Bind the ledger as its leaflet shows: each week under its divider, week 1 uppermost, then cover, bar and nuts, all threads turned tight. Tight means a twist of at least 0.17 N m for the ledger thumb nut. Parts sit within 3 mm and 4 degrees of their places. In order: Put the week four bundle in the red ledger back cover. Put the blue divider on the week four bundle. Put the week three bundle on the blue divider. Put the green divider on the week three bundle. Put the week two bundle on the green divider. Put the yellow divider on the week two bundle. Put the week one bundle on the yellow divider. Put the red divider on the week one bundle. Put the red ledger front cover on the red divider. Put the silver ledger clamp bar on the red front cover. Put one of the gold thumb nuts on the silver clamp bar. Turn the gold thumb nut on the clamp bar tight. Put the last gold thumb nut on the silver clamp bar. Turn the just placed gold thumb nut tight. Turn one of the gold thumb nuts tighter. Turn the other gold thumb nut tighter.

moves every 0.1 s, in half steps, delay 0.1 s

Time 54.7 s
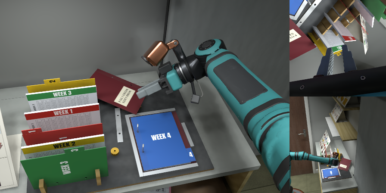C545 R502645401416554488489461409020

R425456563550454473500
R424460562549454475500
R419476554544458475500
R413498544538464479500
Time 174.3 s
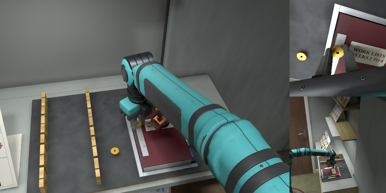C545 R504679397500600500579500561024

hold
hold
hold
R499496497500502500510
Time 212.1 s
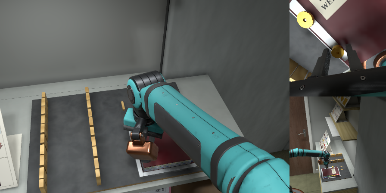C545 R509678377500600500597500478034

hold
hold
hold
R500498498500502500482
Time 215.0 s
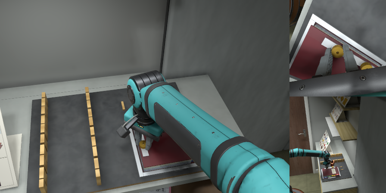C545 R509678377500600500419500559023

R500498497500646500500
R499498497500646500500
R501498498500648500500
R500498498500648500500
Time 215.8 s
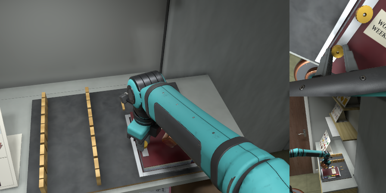C545 R509678377500600500562500579023

hold
hold
hold
hold
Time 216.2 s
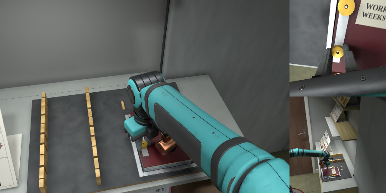C545 R509678377500600500582500557023

R500498497500500500511
hold
hold
hold
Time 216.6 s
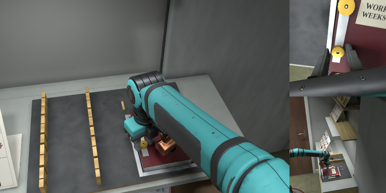C545 R509679377500600500582500557034

R501496498500484500500
R501496498500442500500
R501498498500400500500
R501498498500370500500
R500498497500358500500
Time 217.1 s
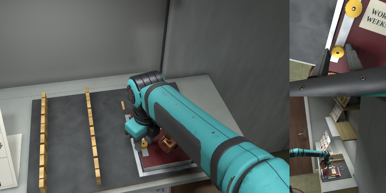C545 R509679377500600500567500574034

R501496497502354499500
R499496498502352499500
R500496498502352500500
R500498498500352500500
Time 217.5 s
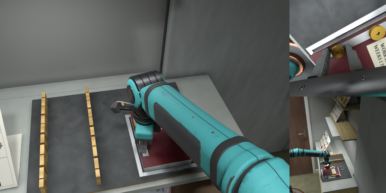C545 R509679377500600500495500600034

R501498498500352500500
R501498498500352500500
R500498497500352500500
R500498497500352500500
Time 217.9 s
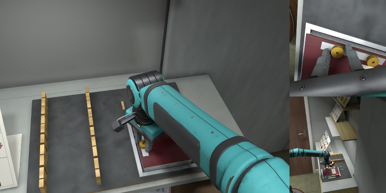C545 R509679377501600500418501557034

R501498497501352502500
R501496497501352502500
R502496498500352502500
R500496496500352500500
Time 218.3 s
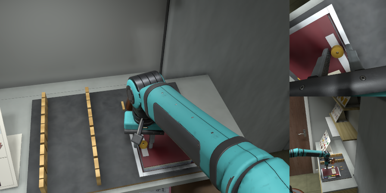C545 R509679377500600500400500491034

R501498496500354500500
R499498497500354500500
R500498497500354500500
R500498497500352500500
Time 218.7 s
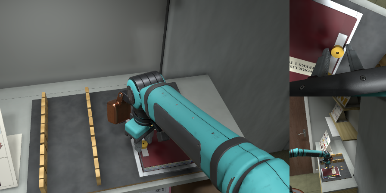C545 R509679377500600500438500422034

R501496497500352500500
R501496498500352500500
R502496498500352500500
R500498498500352500500
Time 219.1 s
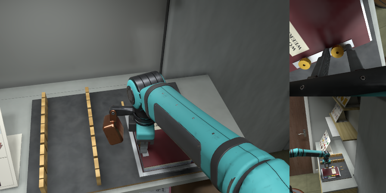C545 R509679377500600500513500401034

R501498498500352500500
R501498498500352500500
R501498499500360500500
R500498497499398498500
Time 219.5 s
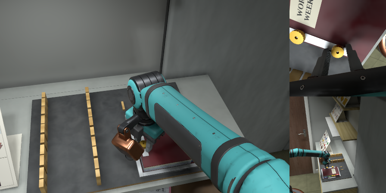C545 R509679377499600500586501449034

R501498497499442498500
hold
hold
R500496498
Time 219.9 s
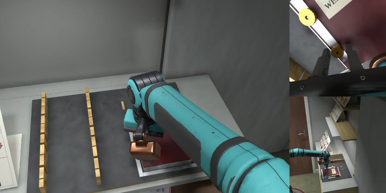C545 R509679377500600500598500482034

hold
hold
R500498498502500500482
hold
hold
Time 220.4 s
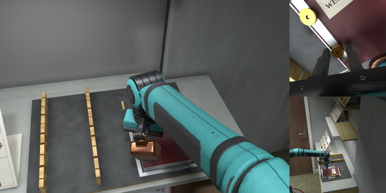C545 R509679377500600500598500482028

hold
R501498496500506500500
R501498496500544500500
R501498496500588500490
R501498496500624500500
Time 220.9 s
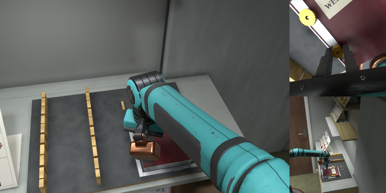C545 R509679377500600500597500478023

R500498496500642500500
R501498497501646502500
R500498497501648501500
R500498497502648501500
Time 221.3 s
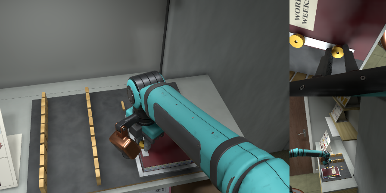C545 R509679377500600500560500420023

R499498497500650500500
R500498498500648500500
R500498498502648500500
R500498498502648500500
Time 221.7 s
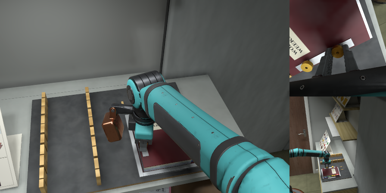C545 R509679377500600500474500403023

R499498498500648500500
R501498497501648502500
R500498497501648501500
R499498497502648501500
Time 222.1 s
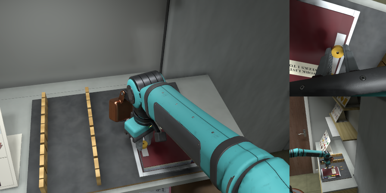C545 R509679377500600500418500443023

R501498498500648500500
R500498498500648500500
R500498498500648500500
R500498498500648500500
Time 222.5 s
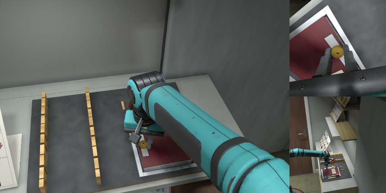C545 R509679377500600500402500520023

R501498497500648500500
R500498497500648500500
R500498497500648500500
R501498498500648500500
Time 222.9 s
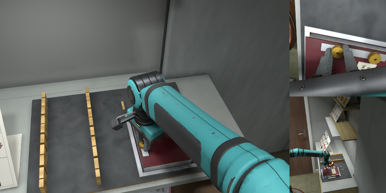C545 R509679377500600500447500585023

R501498498500648500500
R500498498500646500500
R502498498500646500500
R501498498500646500500
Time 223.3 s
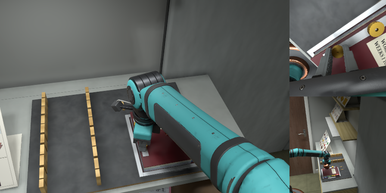C545 R509679377500600500524500597023

R501498497500616500500
R500498497500572500500
R500498497500532500500
hold
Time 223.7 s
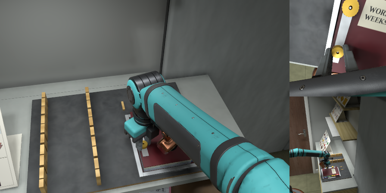C545 R509679377500600500579500561023

hold
hold
R501498498500500500511
hold
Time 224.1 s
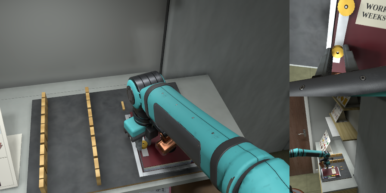C545 R509679377500600500582500557023

hold
hold
R501496496500486500500
R500496497500444500500
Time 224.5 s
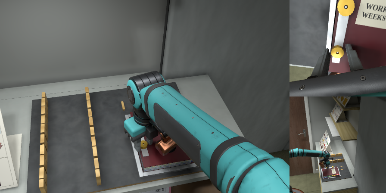C545 R509679377500600500582500557034

R500496497500400500500
R501498498500368500500
R500498497500354500500
R501498497500350500500
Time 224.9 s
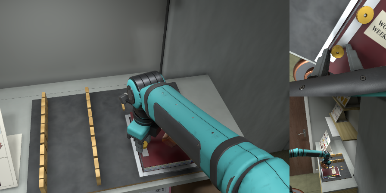C545 R509679377500600500544500590034

R499496498500348500500
R500496498500348500500
R500496498500348500500
R501498498502348501500
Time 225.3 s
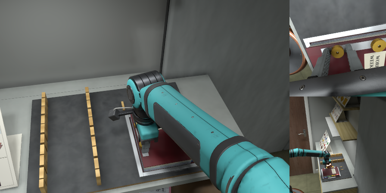C545 R509679377500600499463501593034

R501498498502348501500
R500498497502348501500
R500496497500348500500
R501496497500348500500
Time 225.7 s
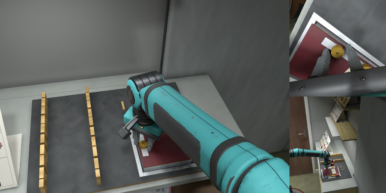C545 R509679377500600500407500536034

R501496498500346500500
R502498498500346500500
R501498496500348500500
R501498496500348500500
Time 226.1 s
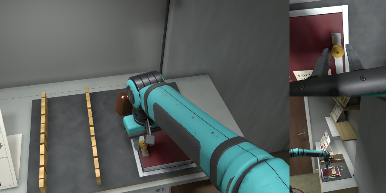C545 R509679377500600500411501455034

R499498497500348500500
R500498497500364500500
R501498497498408501500
R501498497498452501500
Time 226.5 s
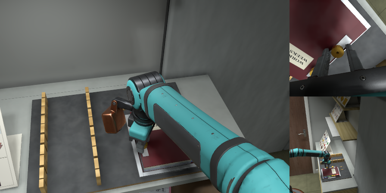C545 R509679377500600501470501405034

hold
R500496498500496500500
R500496498
R500496498500500500482
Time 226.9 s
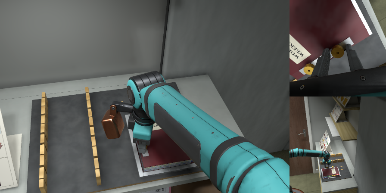C545 R509679377500600500483500402034

hold
hold
hold
R502498498500504500500
R502498498500538500500
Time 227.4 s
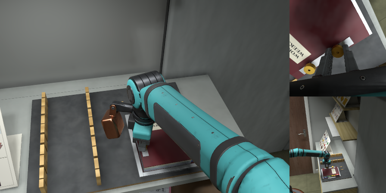C545 R509679377500600500483500402023

R502498498500582500490
R502498498500622500500
R501498497500642500500
R501498497500650500500
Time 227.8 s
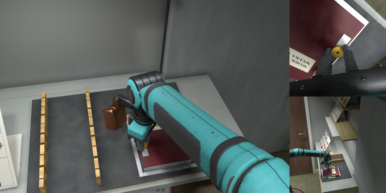C545 R509679377500600500443500418023

R500498497500652500500
R500498497500652500500
R501498498500652500500
R500498498500652500500
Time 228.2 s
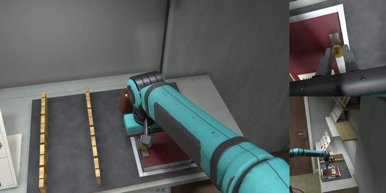C545 R509679377500600500401500486023

R500498498500652500500
R500498498500652500500
R501498497500652500500
R501498497500654500500
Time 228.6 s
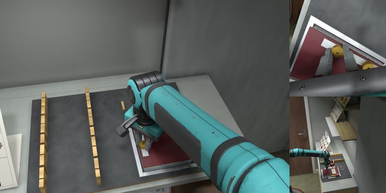C545 R509679377500600500423500563023

R500498497500654500500
R499498497500654500500
R501498498500652500500
R500498498500652500500
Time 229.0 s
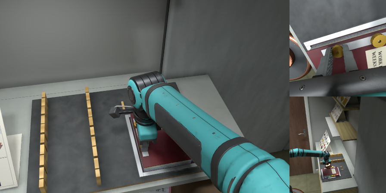C545 R509679377500600500505500600022

R500498498500652500500
R499498498500648500500
R501498497500612500500
R500498497500568500500
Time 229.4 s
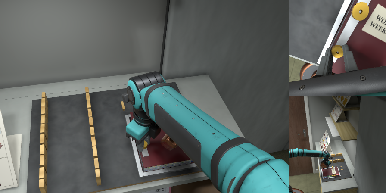C545 R509679377500600500569500572022

hold
hold
hold
hold
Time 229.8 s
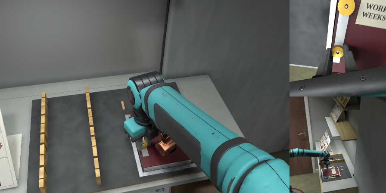C545 R509679377500600500582500557022

R501498498500500500512
hold
hold
hold
R500492497500480500500
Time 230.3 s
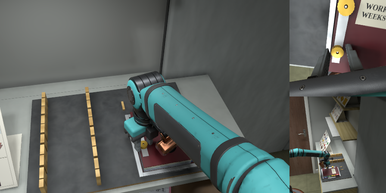C545 R509679377500600500582500557034

R499484502500438500500
R498476503500396500500
R498472506500366500500
R498470507500356500500
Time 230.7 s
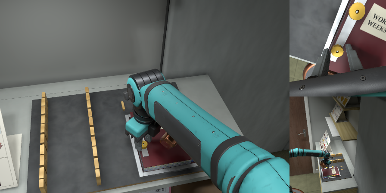C545 R509677378500600500558500581034

R499472510500352500500
R496476514500352500500
R495482525500352500500
R491488535500352500500
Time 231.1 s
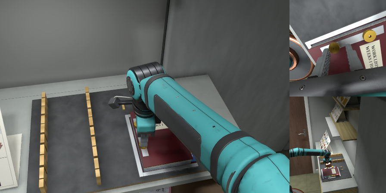C545 R508673380500600500482500598034

R490494543502350501500
R487496545502350501500
R489498542502350501500
R491500540500352500500
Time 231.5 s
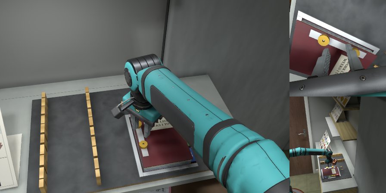C545 R507672386500600500416500554034

R491502536500352500500
R494504531500352500500
R494506528500352500500
R495506526500350500500
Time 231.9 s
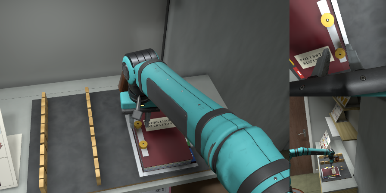C545 R505673393500600500403500477034

R495508521500350500500
R495510516501350503500
R498512509500352503500
R500514503501352502500
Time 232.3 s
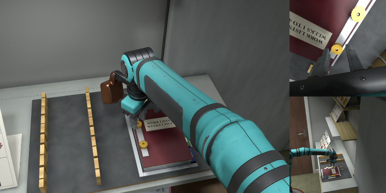C545 R504675396500600500450500413034

R500516500500352500500
R500516500500352500500
R500514498500368500500
R500508498500410500500
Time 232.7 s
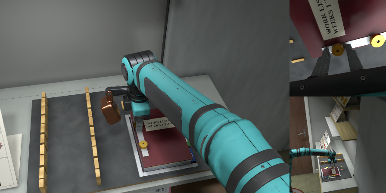C545 R504678397500600500528500404034

R501504498500452500500
hold
hold
hold
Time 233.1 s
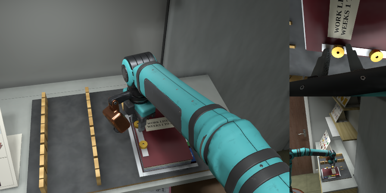C545 R504679397500600500555500417034

R501496496500500500480
hold
hold
hold
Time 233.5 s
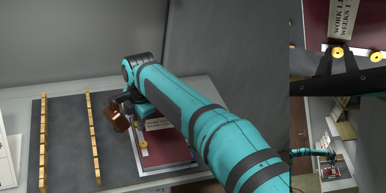C545 R504679397500600500556500417024

R499496497500504500500
R499496497500538500500
R501496498500584500500
R501496498500622500500
R501496498500642500500
